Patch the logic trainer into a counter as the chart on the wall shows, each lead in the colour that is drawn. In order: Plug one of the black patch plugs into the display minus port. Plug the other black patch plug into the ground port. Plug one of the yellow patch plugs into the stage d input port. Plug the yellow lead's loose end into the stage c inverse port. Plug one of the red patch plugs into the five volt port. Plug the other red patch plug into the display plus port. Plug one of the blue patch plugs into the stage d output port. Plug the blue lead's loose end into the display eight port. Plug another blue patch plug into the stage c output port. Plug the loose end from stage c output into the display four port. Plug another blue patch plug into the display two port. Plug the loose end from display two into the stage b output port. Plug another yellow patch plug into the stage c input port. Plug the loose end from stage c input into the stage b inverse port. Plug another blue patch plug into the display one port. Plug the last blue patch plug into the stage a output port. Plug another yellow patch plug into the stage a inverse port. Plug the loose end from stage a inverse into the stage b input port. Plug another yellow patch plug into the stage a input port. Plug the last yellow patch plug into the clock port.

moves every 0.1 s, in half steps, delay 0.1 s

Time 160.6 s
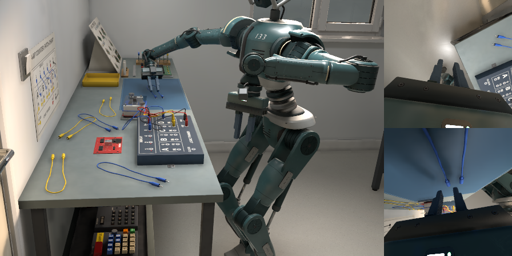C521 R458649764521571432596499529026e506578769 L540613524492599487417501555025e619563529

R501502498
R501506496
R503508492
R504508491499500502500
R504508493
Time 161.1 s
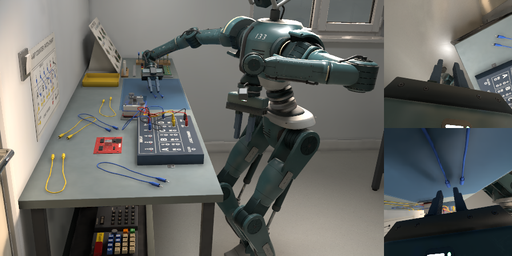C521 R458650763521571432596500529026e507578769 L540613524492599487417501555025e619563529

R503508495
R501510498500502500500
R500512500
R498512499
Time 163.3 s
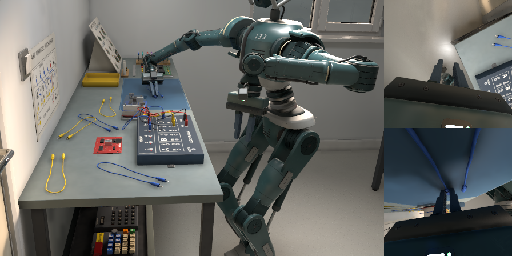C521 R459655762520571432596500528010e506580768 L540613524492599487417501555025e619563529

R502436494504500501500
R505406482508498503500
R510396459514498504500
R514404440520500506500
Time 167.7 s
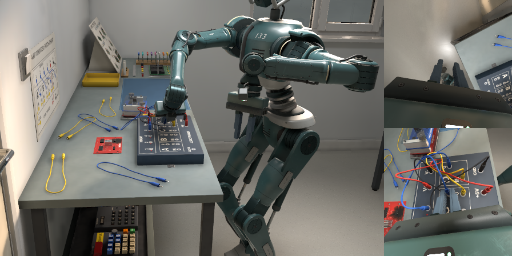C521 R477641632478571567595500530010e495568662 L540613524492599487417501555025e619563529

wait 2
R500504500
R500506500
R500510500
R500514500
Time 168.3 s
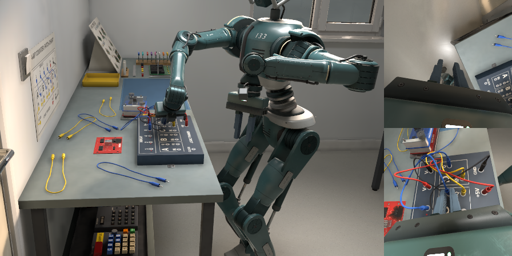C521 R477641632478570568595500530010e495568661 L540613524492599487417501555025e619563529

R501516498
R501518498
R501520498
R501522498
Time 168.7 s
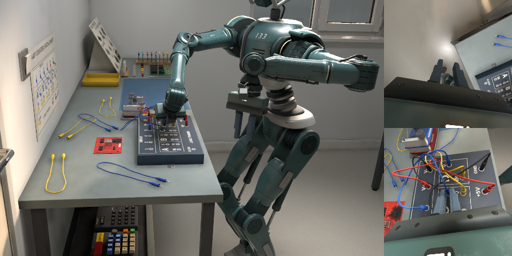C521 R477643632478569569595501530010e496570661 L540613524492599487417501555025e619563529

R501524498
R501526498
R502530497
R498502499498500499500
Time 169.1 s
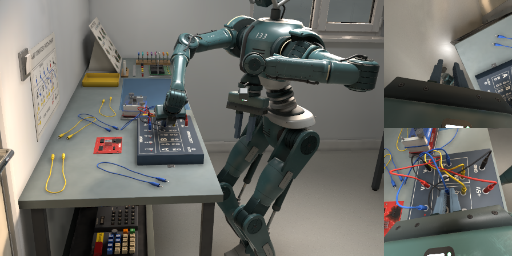C521 R477644632478569569595501530011e497571660 L540613524492599487417501555025e619563529

R500498500497500498500
R500496500
hold
hold
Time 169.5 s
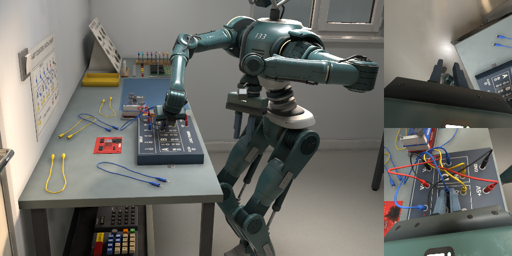C521 R477644632478570568595500530010e496570661 L540613524492599487417501555025e619563529

hold
R500500500
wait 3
R500500500500500500516
hold
hold
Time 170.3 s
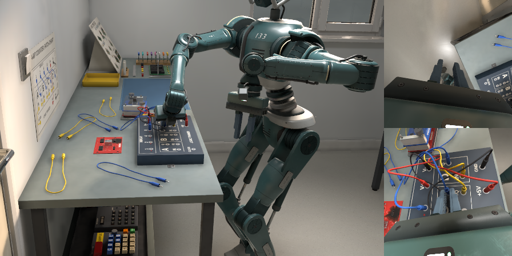C521 R477644632479570568596500530018e496570661 L540613524492599487417501555025e619563529

hold
R501496498
R504482491498498499500
R507460483497498498500
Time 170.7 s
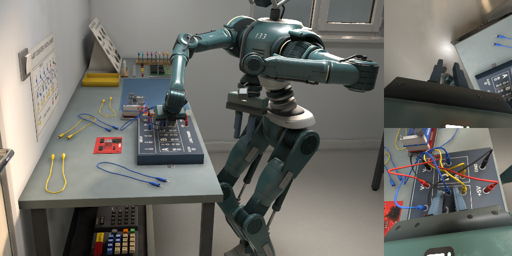C521 R478644632479570568595500530026e496570661 L540613524492599487417501555025e619563529

R510428473492500497500
R511406469486500496500
R509404472477500492500
R507416483471500490500
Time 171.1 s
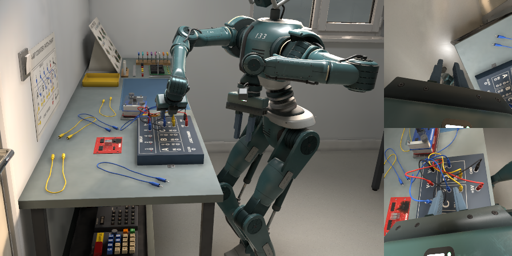C521 R480626625481577560595500530026e494558663 L540613524492599487417501555025e619563529

R504442491477500492500
R503466495484500494500e492464523
R501486498
hold
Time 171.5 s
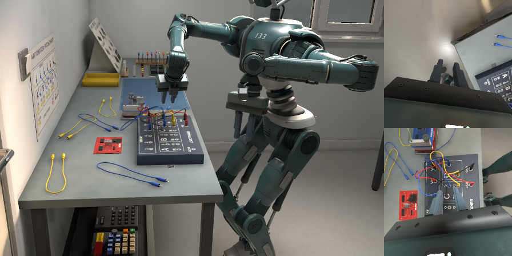C521 R480617624484585550595500530026e491550669 L540613524492599487417501555025e619563529

R500500500
hold
B501500500
B510497500
B525493501
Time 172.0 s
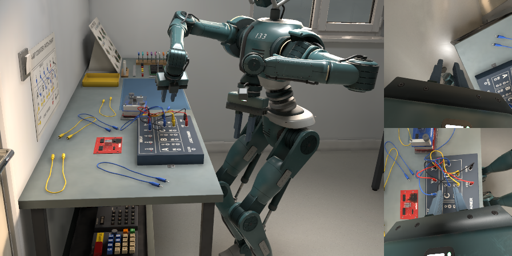C521 R478617624484585550595500530026e490550669 L538613524492599487417500555025e618563529

B540488501
B549485501
B550485501
B544487501
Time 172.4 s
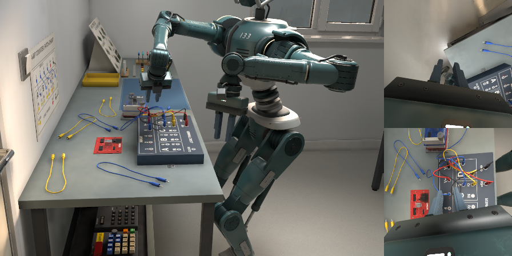C521 R460617622484585550595500531026e471550667 L520613522492599487416501555025e599563527

B531491501
B515496500
hold
hold
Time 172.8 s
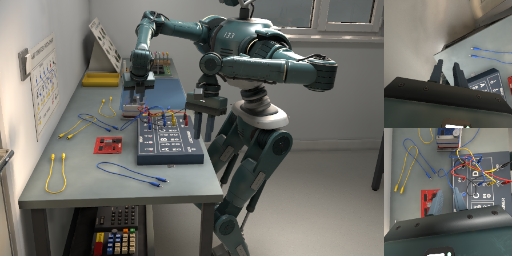C521 R451617621484585550595500531026e462550666 L511613521492599487416501555025e590563526

hold
hold
hold
R500500500
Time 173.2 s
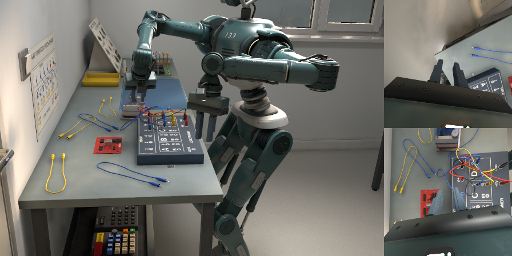C521 R452617621484585550595500531026e463550666 L512613521492599487416501555025e591563526

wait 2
R502502508497490498500
R503504517491478496500
R505506532483462493500
R508510546477448487500
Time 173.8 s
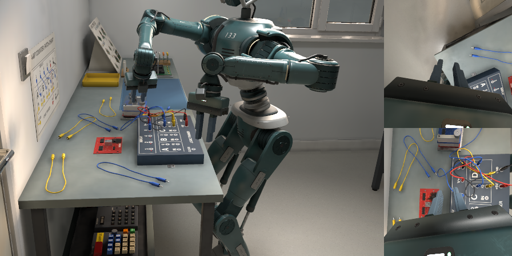C521 R452618623480588544591500541026e459547673 L512613521492599487416501555025e591563526

R513510557476436482500
R518510560477432477500
R521508562479430474500
R522506565482432473500
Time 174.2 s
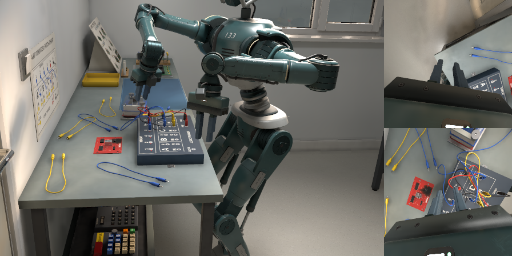C521 R455620634478596518564500577026e452546699 L512613521492599487416501555025e591563526

R524504569486432471500
R527504571491430467500e504520618
R528502574493430467500e512520604
R527502575498430467500
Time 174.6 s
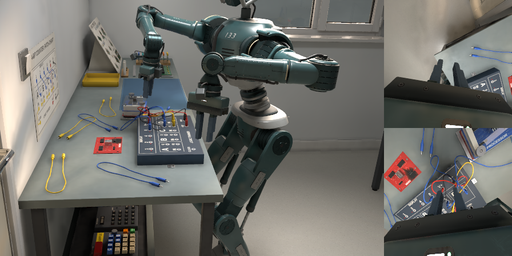C521 R460620649494600501519500598026e452550723 L512613521492599487416501555025e591563526

R527500578502430468500
R526500580506430466500
R525500581510430466500
R524502583513430470500
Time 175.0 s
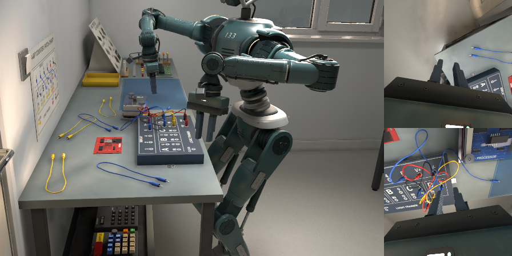C521 R466620665517598505470500595026e456555737 L512613521492599487416501555025e591563526

R525506586516430472500e509508523
R521508588520430473500e506504513
R518512589525430476500e501504503
R517518590528430480500
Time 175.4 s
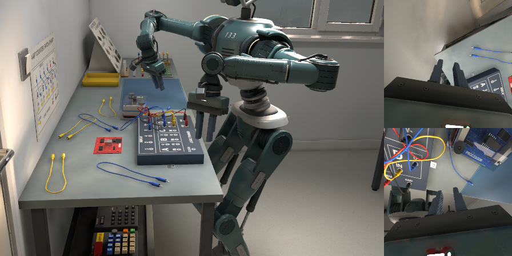C521 R471622683527592528428500569026e457557741 L512613521492599487416501555025e591563526

R514528591530430484500
R512542590530432487500
R511566589530434491500
R509584580528438494500e489540481
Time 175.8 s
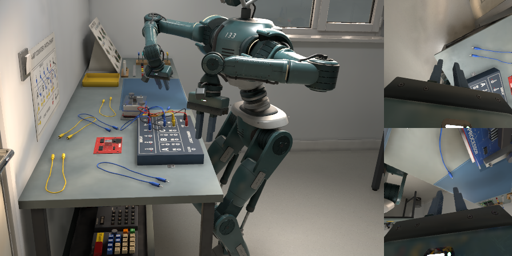C521 R474629702515580558404500526026e457562741 L512613521492599487416501555025e591563526

R505588561521454497500
R502580537514470500500
R499562519507484500500
R500540507
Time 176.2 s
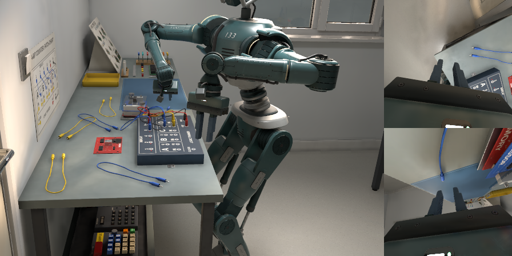C521 R475646713497571571400500496026e455571736 L511613521492599487416501555025e591563526

R500518500
R501506498
hold
R500500500
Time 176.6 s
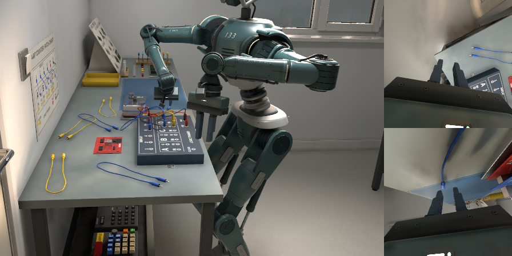C521 R475650714497571571400500495026e454572735 L512613521492599487416501555025e591563526

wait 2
R502500501
R504504505500504500500
R504506508500506500500
R506506509500506500500
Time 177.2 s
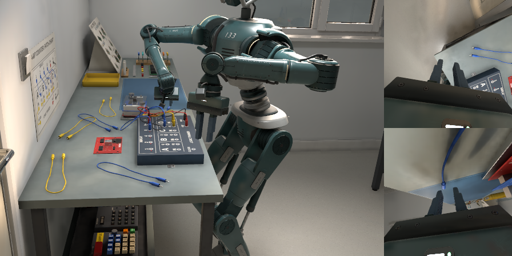C521 R476650714498571571400500497026e455572736 L512613521492599487416501555025e591563526

R507506507499506502500
R506508506
R502510504500502500500
R501512503
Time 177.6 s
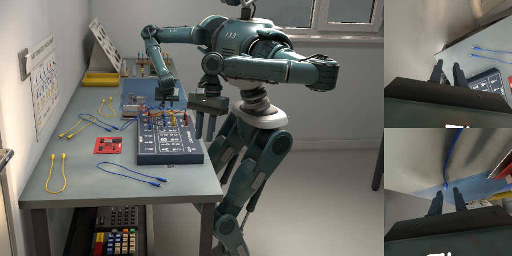C521 R477652716500571570400500500026e455573737 L512613521492599487416501555025e591563526

R500512500
R500512500
R500512500
R500512500
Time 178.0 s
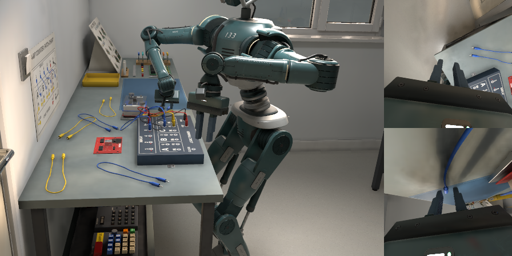C521 R477655716500571571400500500026e455575736 L512613521492599487416501555025e591563526

R500512500
R500500500
hold
hold
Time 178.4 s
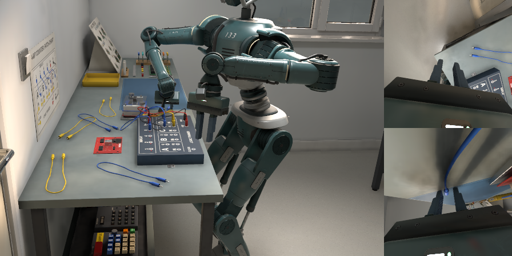C521 R477655716500571571400500500026e455575736 L511613521492599487416501555025e591563526

hold
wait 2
R500500500500500500474
hold
hold
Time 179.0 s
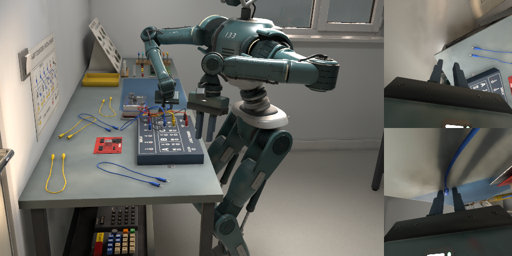C521 R477655716500571571400500500013e455575736 L512613521492599487416501555025e591563526

hold
hold
R501488498
R501470498
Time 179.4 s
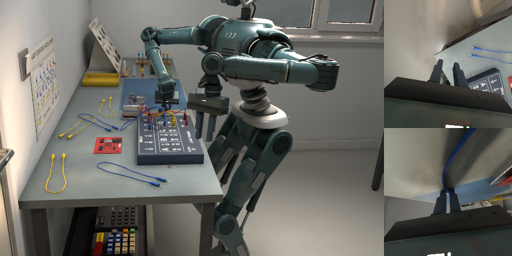C521 R477654716500571571400500500010e455574736 L511613521492599487416501555025e591563526

R502438494497504501500
R503404485493508500500
R507386461483514501500
R509386436470522502500
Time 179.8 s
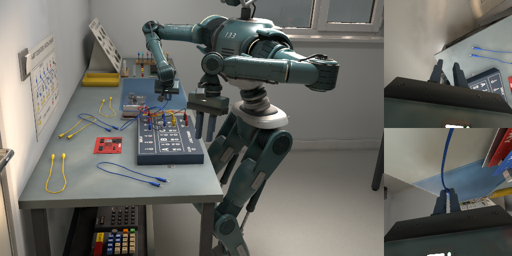C521 R477637712503575566400499506010e457565742 L512613521492599487416501555025e591563526

R508400409459530504500
R509416386451536508500e504450498
R508436366448542513500e494456477
R506456353446544517500e487468462
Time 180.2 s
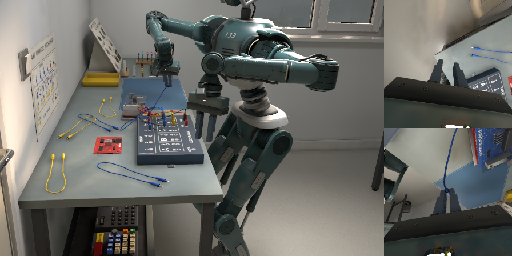C521 R479619690510593536405499530010e458555742 L512613521492599487416501555025e591563526

R504474346445544521500e481478449
R501486342446544527500e475484436
R499494343447544532500e474486416
R497498342450544536500e474486394
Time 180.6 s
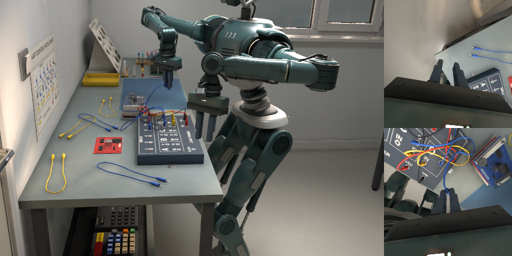C521 R479615658497600499419498558010e453551728 L512613521492599487416501555025e591563526

R494502347453544541500e479488369
R491504347456546545500e491490343
R490512352457546551500
R490520364460546553500
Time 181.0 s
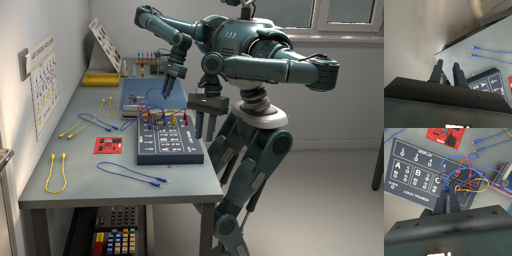C521 R477616628462589476442498582010e451548697 L511613521492599487416501555025e591563526

R492550396468540548500
R493592435477530538500
R478602464486516522500
R456580473493506510500
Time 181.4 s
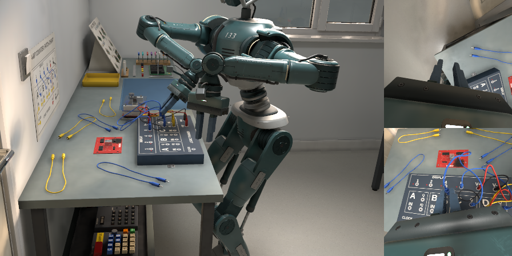C521 R474631612435572474462499593010e458559670 L512613521492599487416501555025e591563526

R448548477
R459522482
R476506489
R491500496
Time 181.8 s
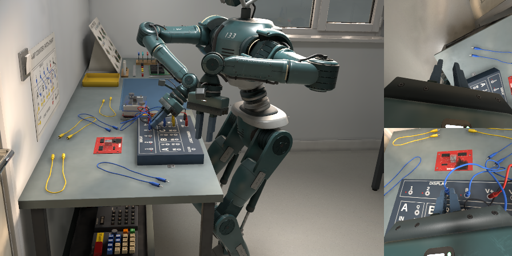C521 R466637608434571474463499593010e457562671 L511613521492599487416501555025e591563526

hold
hold
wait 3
R504502491498500499500
R507504483
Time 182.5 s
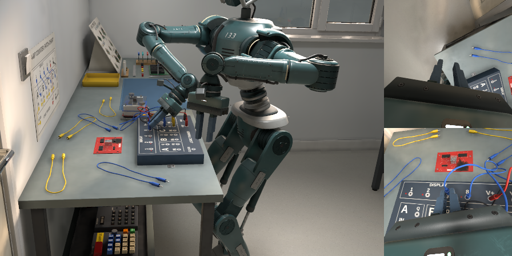C521 R466637608434571474462500593010e458562671 L512613521492599487416501555025e591563526

R507502486
R503498495
R500502500
R500506500
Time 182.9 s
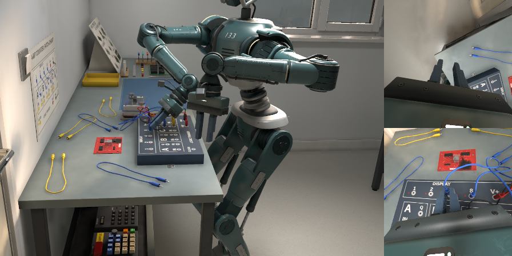C521 R466638606434571473462500593010e458563670 L512613521492599487416501555025e591563526

R500506500
hold
hold
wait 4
R498504499
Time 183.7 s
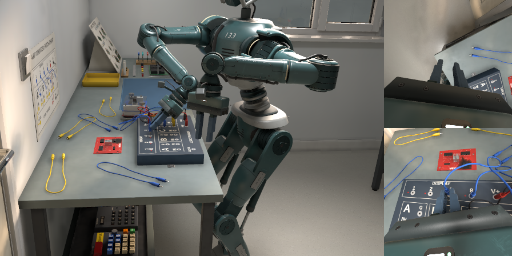C521 R467638606435571473462500593010e458563670 L512613521492599487416501555025e591563526

R498506499
R500508500
R500508500
R500510500
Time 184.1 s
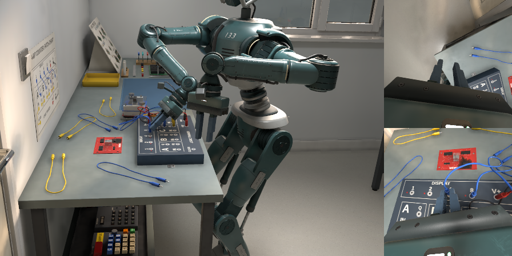C521 R466640606435571473462500593010e458564669 L512613521492599487416501555025e591563526

R500510500
hold
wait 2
R500504500
R500508500
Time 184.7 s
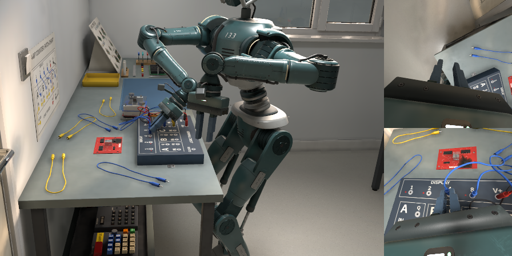C521 R466641606434570473462500593010e459565669 L512613521492599487416501555025e591563526

R500510500
R502512501
R502514501
R502518501
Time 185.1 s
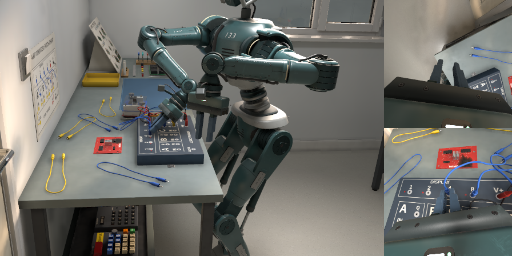C521 R466642606434570473463500593010e459566669 L512613521492599487416501555025e591563526

R502520501
R502520501
R503522502
R503526502
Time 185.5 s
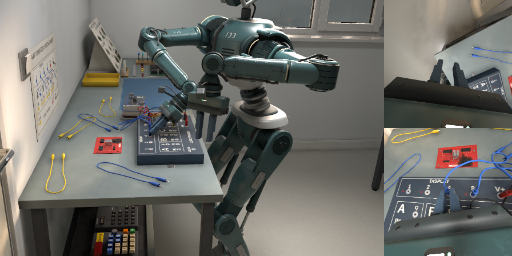C521 R467643606433569473463500593010e459567668 L512613521492599487416501555025e591563526

R498502499500500500500
R500502500503500495500
hold
hold
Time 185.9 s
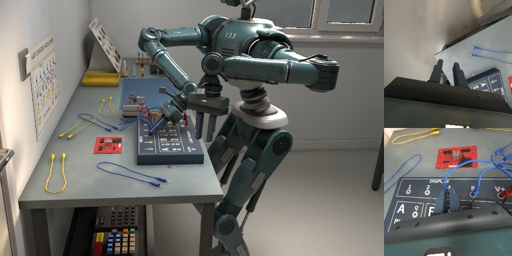C521 R466643606433570473463500593010e459566668 L511613521492599487416501555025e591563526

hold
hold
R500502500498500499517
R500502500499500497500
R500502500
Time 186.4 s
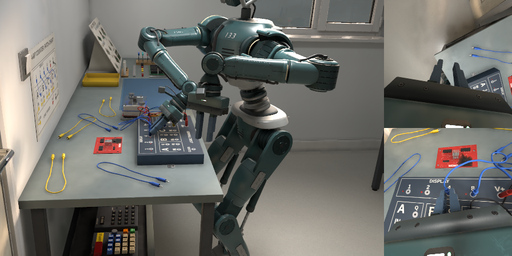C521 R467644606434570473463501593017e459566668 L512613521492599487416501555025e591563526

R500500500501498498500
hold
R508492503
R519480508
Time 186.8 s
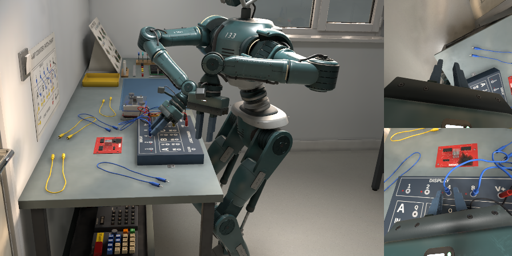C521 R467644606435571473462500593027e459566669 L511613521492599487416501555025e591563526

R536454519502504497500
R549428530503506492500
R524416540507518478500
R479418546513534458500
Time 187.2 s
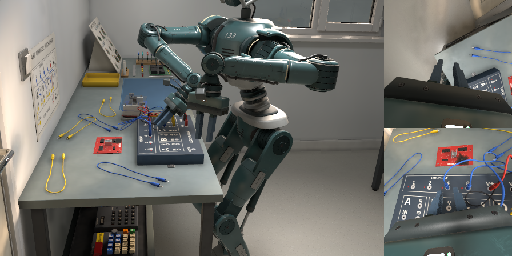C521 R475632611437574476465501594027e458559671 L512613521492599487416501555025e591563526

R439436548514544442500
R426460547510546437500
R421478546504546436500
R422490545499546437500
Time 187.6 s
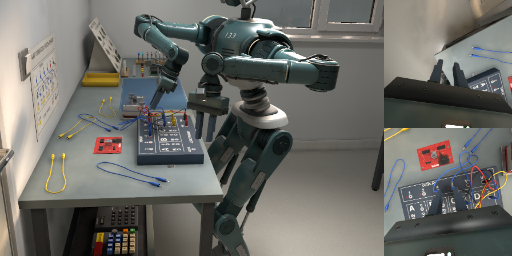C521 R462621621467594498495500600027e451557692 L511613521492599487416501555025e591563526

R420496541493548438500
R420500538490548438500
R419504535485546440500
R417510534478546442500
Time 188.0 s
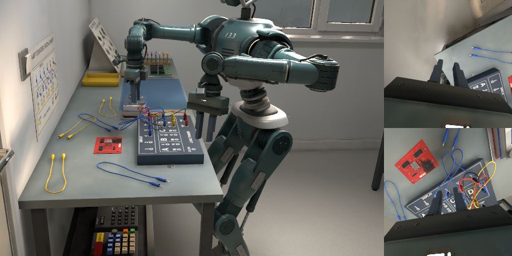C521 R445620629511599497529499596027e449565707 L512613521492599487416501555025e591563526

R412520531474546445500
R411534530471546447500
R416560526469542453500
R422586523471538464500
